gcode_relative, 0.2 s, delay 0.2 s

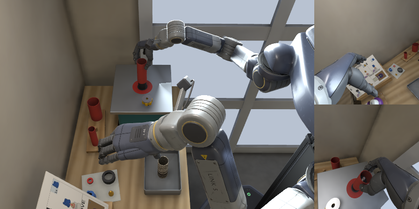R 524 -450 311, 22 13 -97, 64 -76 4, 34, tips 15 17 124, 24 66 125, 6 65 125, -10 43 56, -22 42 51. L 554 137 578, 9 -14 -99, -98 17 -11, 96, tips 15 12 123, 21 -106 124, 4 -106 125, -13 -107 122, -28 -104 102. Base. Camera 522 486 1163, -5 -64 -77, -100 6 1

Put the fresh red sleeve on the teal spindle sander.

T1 G91 G1 X0.3 Y-0.1 Z-10.6 A0.0 B0.0 C0.0 S19.2
